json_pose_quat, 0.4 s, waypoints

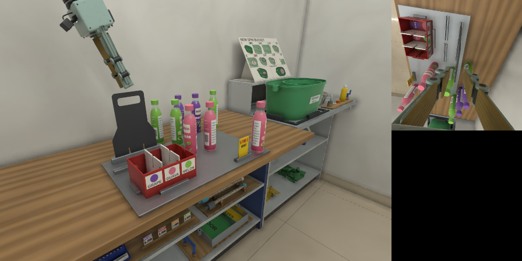R 604 -568 300, -5 -34 -94, 100 0 -5, 35. Camera -124 -317 383, 74 -57 -35, -62 -79 -3
{"arm": {"position": [0.604, -0.568, 0.300], "rotation": [0.104, 0.694, 0.699, -0.141], "gripper": 0.035}}

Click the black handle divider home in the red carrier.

{"arm": {"position": [0.601, -0.570, 0.248], "rotation": [0.104, 0.693, 0.699, -0.141]}}
